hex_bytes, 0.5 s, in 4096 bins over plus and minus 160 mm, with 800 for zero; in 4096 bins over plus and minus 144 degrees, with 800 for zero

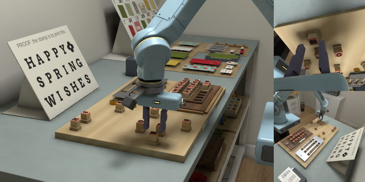R 38 395 945, 0 100 1, -94 0 34, 31. Camera 1287, 1 31 95, 100 -2 0

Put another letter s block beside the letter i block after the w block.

7FE7CD9318008078009E0
